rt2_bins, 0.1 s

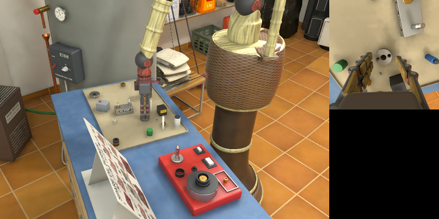R 553 172 51, 0 0 -100, -7 -100 0, 60. Base. Camera 685 1513 997, -14 -81 -57, -99 15 2

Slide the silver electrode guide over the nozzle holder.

0 129 128 123 128 128 128 139 128 128 128
